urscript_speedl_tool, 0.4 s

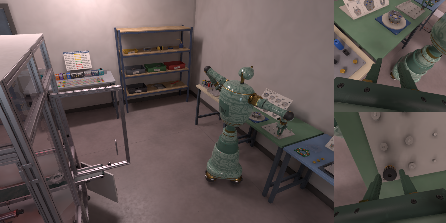R 1253 1292 1823, 0 100 0, 93 0 38, 42. L 765 1119 2535, 62 65 -45, -59 0 -81, 40. Base. Camera 2198, 0 49 87, 100 0 0

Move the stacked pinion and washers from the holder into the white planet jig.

speedl(in_tool([-0.002, -0.003, 0.017, 0.00, 0.00, 0.00]), a=5) # right
rq_move(157) # right
speedl(in_tool([0.000, 0.000, 0.000, 0.00, 0.00, 0.00]), a=5) # left
rq_move(162) # left
set_base([0.000, 0.000, 0.000])
